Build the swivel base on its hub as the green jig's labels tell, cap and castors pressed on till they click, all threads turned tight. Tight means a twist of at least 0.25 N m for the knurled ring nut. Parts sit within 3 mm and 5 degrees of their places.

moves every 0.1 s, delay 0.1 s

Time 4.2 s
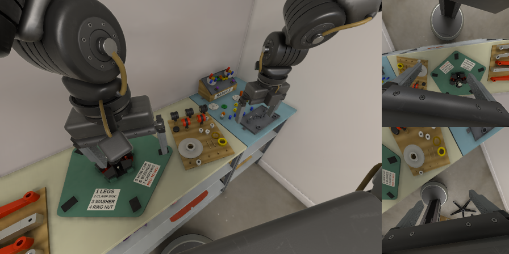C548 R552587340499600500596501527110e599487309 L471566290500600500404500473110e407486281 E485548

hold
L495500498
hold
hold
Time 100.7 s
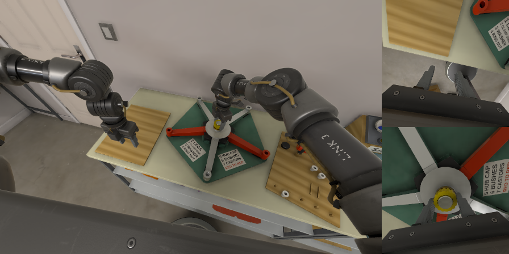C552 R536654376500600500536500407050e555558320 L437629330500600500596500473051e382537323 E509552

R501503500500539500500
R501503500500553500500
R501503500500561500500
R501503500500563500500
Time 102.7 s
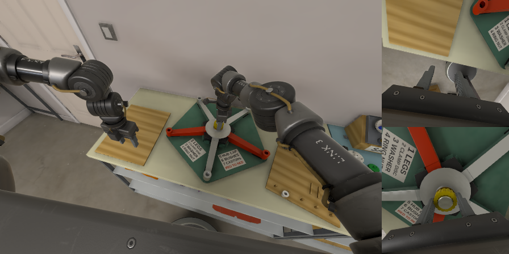C552 R536654376500600500532500595050e552565319 L437629330500600500596500473051e382536323 E509552

R501503500500564500500e499502501
R501503500500564500500e500501501
R501503500500564500500e500501501
R501503500500561500500e501500501
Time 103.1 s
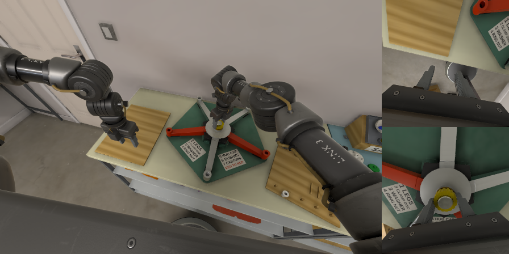C552 R536654376500600500591500542050e552565319 L437629330500600500596500473051e382536323 E509552

R501503500500550500500e499502500
R501503500500537500500e500501500
R501503500500521500500
hold
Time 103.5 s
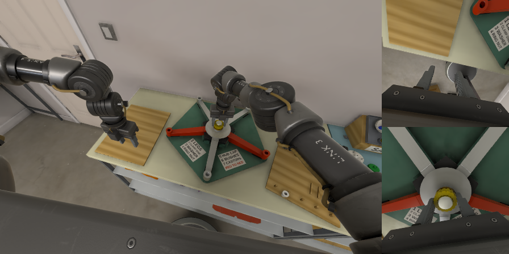C552 R536655376500600500600500491050e552566319 L437629330500600500596500473051e382536323 E509552

hold
hold
R501503500500500500514
hold
R501502500
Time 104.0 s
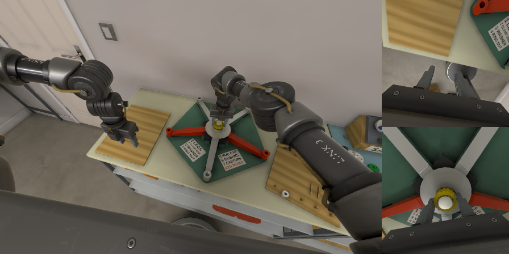C552 R537655375500600500599500490062e552566319 L437629330500600500596500473051e382537323 E509552

hold
R500498500500495500500
R500497499500486500500
R499497499500471500500
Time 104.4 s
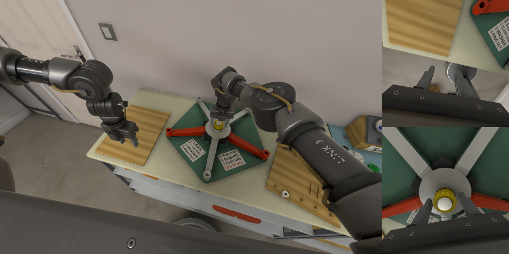C552 R537655375500600500600500493064e552565319 L437629330500600500596500473051e382536323 E509552

R500498500500455500500e509488504
R500500500499444500500
R501500500499440500500
R500500499500439500500e504493502
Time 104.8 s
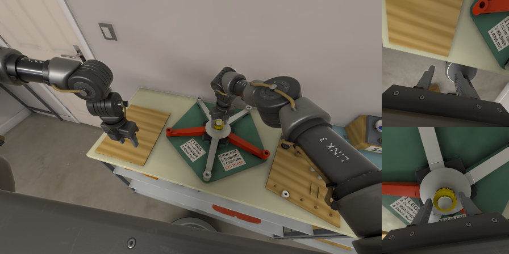C552 R536654375500600500587500549064e554561320 L437629330499600500596500473051e382536323 E509552

R500499500500439500500
R500500500500439500500e501499499
R500500500500439500500e500501500
R501500500500439500500e501502500
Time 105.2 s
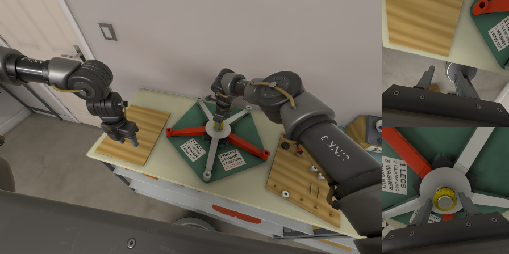C552 R536654375500600500526500597064e555560320 L437628330500600500596500473051e382536323 E509552

R500500500500439500500e501499500
R500500499500439500500e501500501
R500500500500439500500e500501500
R500500500500439500500e499501501
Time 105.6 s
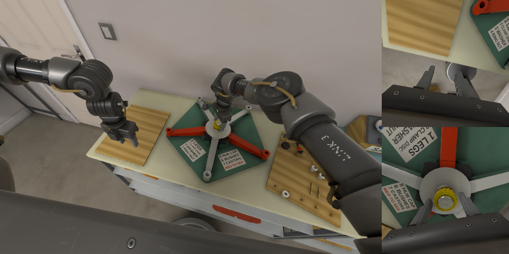C552 R537654375500600500449500586064e556560320 L437628330500600500596500473051e382536323 E509552

R500500500500439500500e500500501
R500500499499439500500e499499499
R500500500500438500500e501499500
R500500500500438500500e500499501
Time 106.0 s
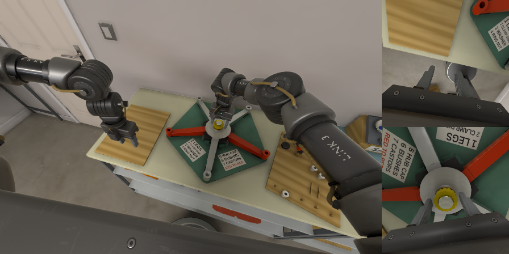C552 R537654375500600500403500524064e555560320 L437629330500600500596500473051e382536323 E509552

R500500500500439500500e501500499
R501500500499439500500e499500499
R500500500499439500500e498501499
R500499500500445500500e500501500
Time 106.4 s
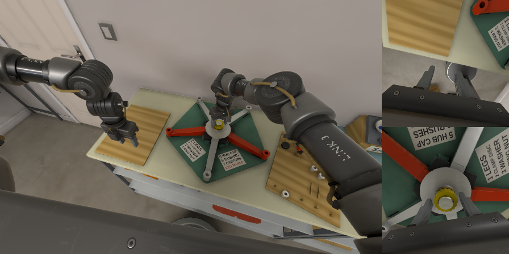C552 R537654375500600500415500448064e555559320 L437628330500600500596500473051e382536323 E509552

R500499500500457501500
R501500500500473501475
R501501499500487500500
R500500500500496500500
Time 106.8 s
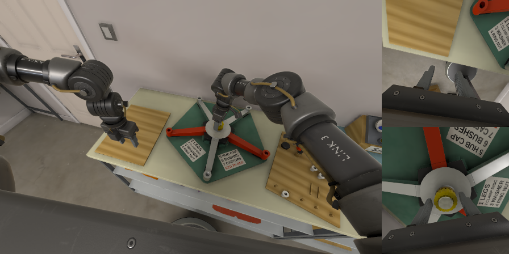C552 R537655375500600500451500413063e555559320 L437629330500600500596500473051e382537323 E509552

hold
hold
hold
hold
hold
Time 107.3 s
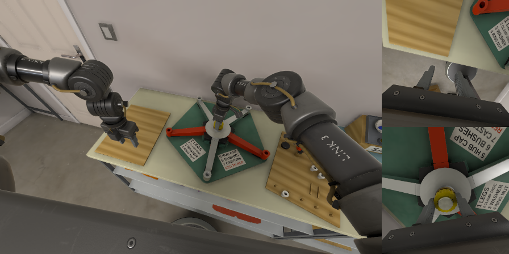C552 R537655375500600500452500412049e555559320 L437629330500600500596500473051e382536323 E509552

R500499500500510500500
R500499500500522500500
R500499501500539500500
R500499501500552500500
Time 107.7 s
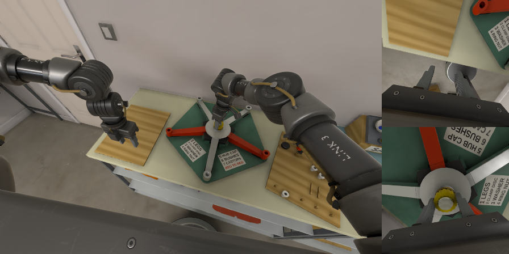C552 R537655375500600500433500426049e555561320 L437629330500600500596500473051e382536323 E509552

R500499501500560500500
R500500501500563500500
R500500501500563500500e494507498
R501500501500563500500e497504499
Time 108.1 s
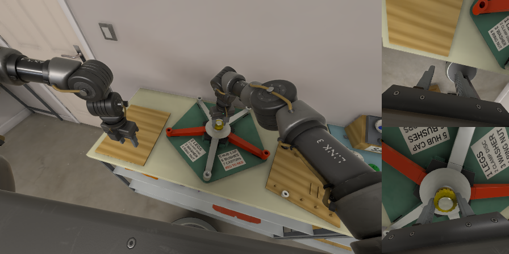C552 R536655375500600500400500496049e552565319 L437629330500600500596500473051e382536323 E509552

R501500501500563499500e499499500
R501500501500563499500
R502499501500563499500e499499500
R502499501500563499500e500499499
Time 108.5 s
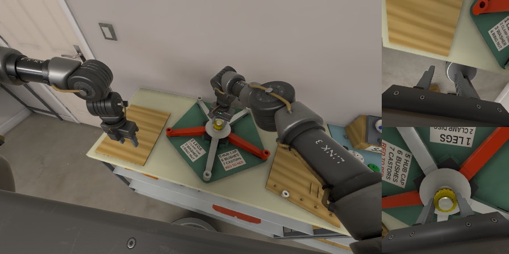C552 R536655375500600500428500569049e551566319 L437628330500600500596500473051e382536323 E509552

R502499501500563499500e502497501
R502499500500563499500e499500500
R503499500500563499500e498501499
R503499500500563499500e499499500
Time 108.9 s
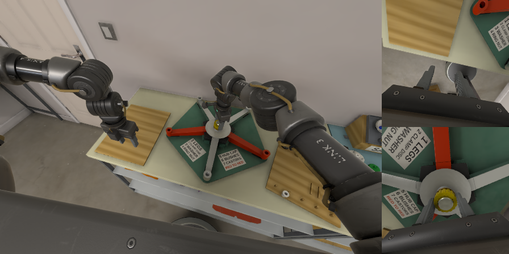C552 R536654375500600500500500600049e552565319 L437628330500600500596500473051e382536323 E509552

R503499500500564499500e499499499
R503499499500563499500e499500500
R503499499500563500500e500502500
R502499499500563500500e500501500
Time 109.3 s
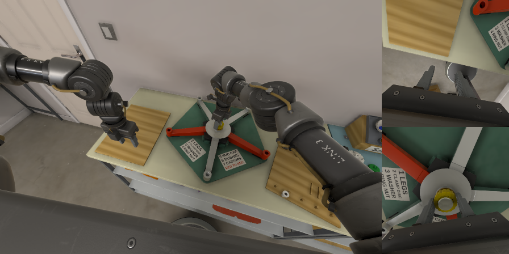C552 R536655375500600500573500569049e552566319 L437629329500600500596500473051e382536323 E509552

R502499498499563500500e499499500
R502499498499561500500e501498500
R502499498499550500500
R501499498500537500500e502500500
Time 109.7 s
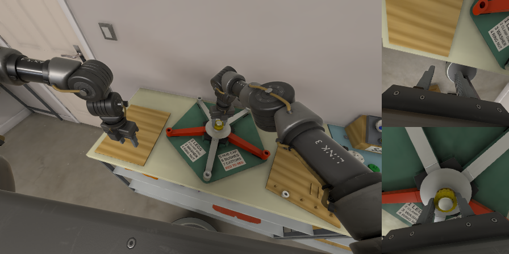C552 R536655376500600500600500500049e551566319 L437629330500600500596500473051e382536323 E509552

R501499498500520500500e503499501
hold
R501499498499502500500
Re500497500
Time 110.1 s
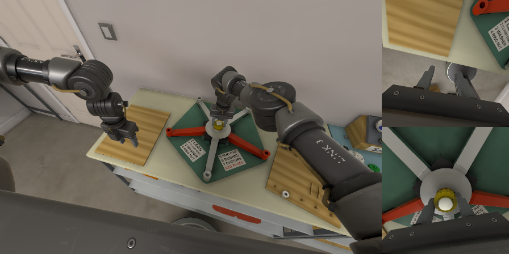C552 R536655375500600500598500482049e551566318 L437629329500600500596500473051e382536323 E509552

hold
hold
hold
hold
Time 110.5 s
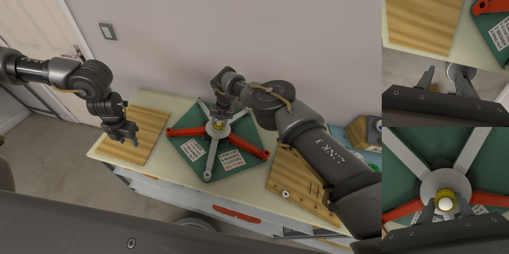C552 R536655376500600500598500482049e552565319 L437629330500600500596500473051e382536323 E509552

R501499498500500500515
hold
hold
hold
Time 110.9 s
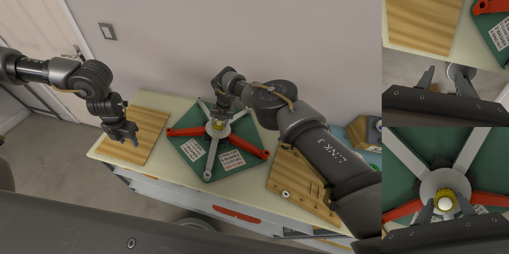C552 R537655375500600500598500482064e553564319 L437629330500600500596500473051e382536323 E509552

hold
hold
R500501500500495500500
R500501500500485500500
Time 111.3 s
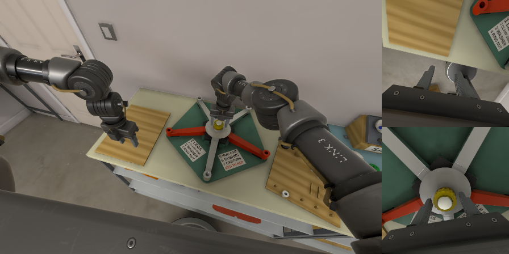C552 R537655375500600500599500483064e553564319 L437629330500600500596500473051e382536323 E509552

R500500500500470500500
R500499500500455500500
R500499500500445500500
R500500499499440500500
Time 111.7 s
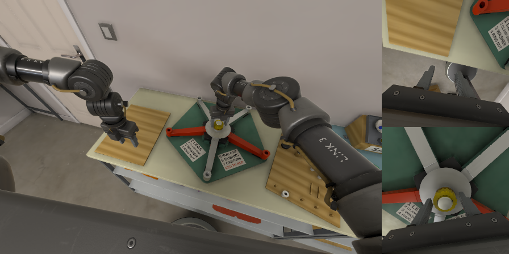C552 R536655375500600500594500533064e555562320 L437628330500600500596500473051e382536323 E509552

R500500499499439500500e500495500
R500500500500439500500e500499500
R500500500500439500500e500500499
R500500500500439500500e500499499
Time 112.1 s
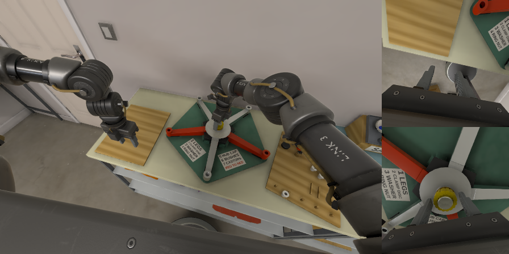C552 R537655375500600500542500591064e555560320 L437629330500600500596500473051e382536323 E509552

R500500500500439500500e500499500
R500500500500439500500e501500499
R501500500500439500500e501501500
R500500499500439500500e501501500
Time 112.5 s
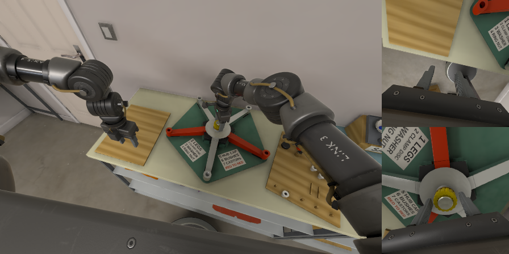C552 R536655375500600500465500594064e555560320 L437628330500600500596500473051e382536323 E509552

R500500499500439500500e501500501
R500500500500439500500e500499500
R500500500500439500500e500500500
R500499500500439500500e501500500
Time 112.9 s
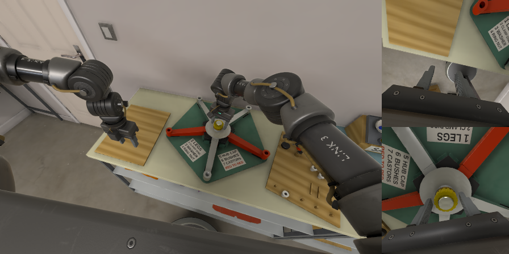C552 R536655375500600500409500540064e555560320 L437629330500600500596500473051e382536323 E509552

R500500500499439500500
R500500500499438500500e499500499
R500499500500438500500e500501500
R500499500500439501500e502502500
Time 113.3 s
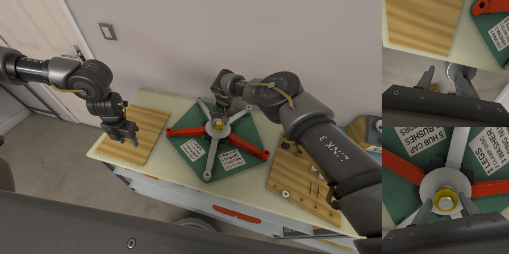C552 R536654375500600500407500463064e555560320 L437628330500600500596500473051e382536323 E509552

R501499500500439500500e500500500
R500501499500439500500e501501500
R500500500500446500500
R500500500500457500500e500500501
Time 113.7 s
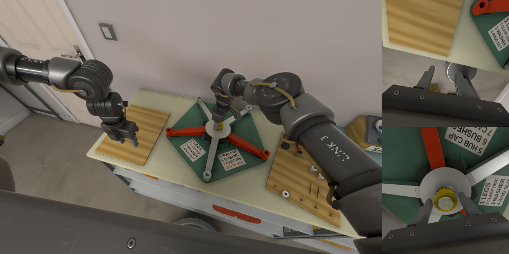C552 R536655375500600500459500409064e555560320 L437629330500600500596500473051e382536323 E509552

R500500500500473500475
R500500500500487500500
hold
hold
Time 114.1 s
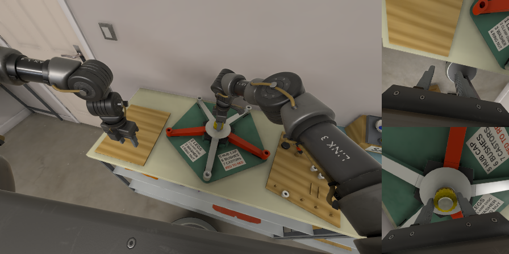C552 R536655375500600500483500402050e555560320 L437629330500600500596500473051e382536323 E509552

hold
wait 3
R500499500500510500500
R500499500500522500500
R500499500500538500500
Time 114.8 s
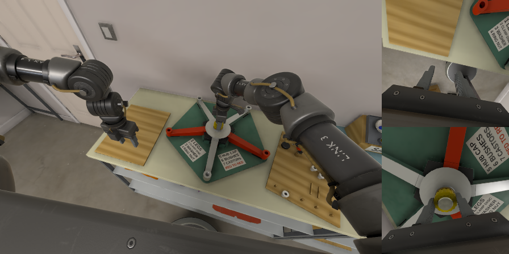C552 R536655375500600500475500403049e555561320 L437629330500600500596500473051e382536323 E509552

R500499500500551500500
R500499500500559500500
R500500500500561500500
R500500500500561500500e495505498
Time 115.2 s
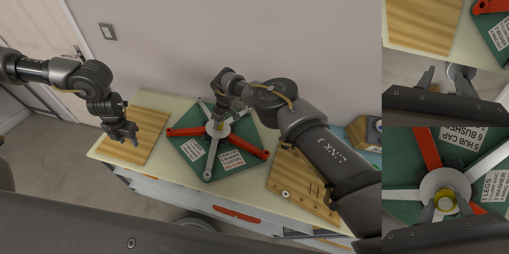C552 R536655375500600500421500438049e552565319 L437628330500600500596500473051e382536323 E509552

R501500500500561500500e500501500
R501500500500561500500e503498501
R501499500500562500500e500500500
R501499500500561500500e500501500
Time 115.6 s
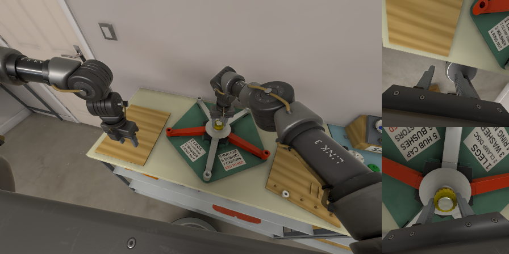C552 R536655375500600499401500513049e552565319 L437629330500600500596500473051e382536323 E509552

R501499500500561499500e500499500
R501499500500562499500e500498500
R501499500500562499500e499498500
R502499500500562499500e498500500
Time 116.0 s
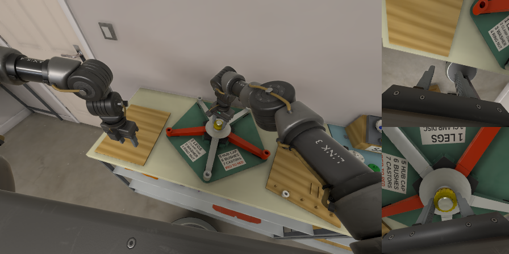C552 R536655375500600500439500579049e552565319 L437628330500600500596500473051e382536323 E509552

R502499500500562499500e498501499
R502499500500562499500e498501499
R502499500500562499500e499499500
R502499499500561499500e499500500
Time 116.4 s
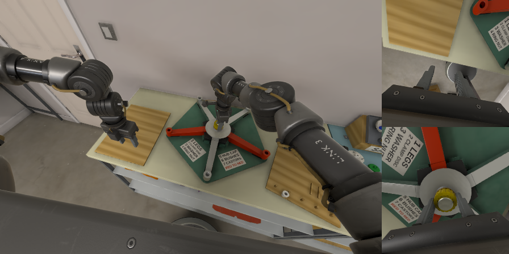C552 R536655375499600500515500599049e552566319 L437628330500600500596500473051e382536323 E509552

R502499499500561499500e499500500
R502499499500562499500e498501500
R502499499500562499500e499500500
R502499499499562499500e498498500
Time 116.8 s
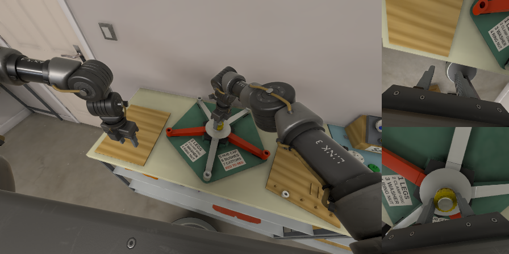C552 R536655375499600500581500559049e552566319 L437629330500600500596500473051e382536323 E509552

R501499499499560499500
R501499499499549499500e497498500
R501499499499535500500
R501499498499519500500
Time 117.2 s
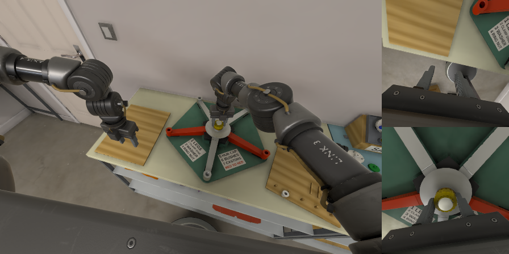C552 R536655376500600500600500492049e552565319 L437628330500600500596500473051e382536323 E509552

hold
R501499498499502500500
hold
hold
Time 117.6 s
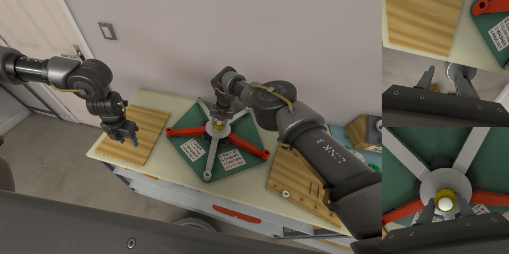C552 R536655375500600500598500480049e553565319 L437628330500600500596500473051e382536323 E509552

R501499499499500500515
hold
hold
hold
hold
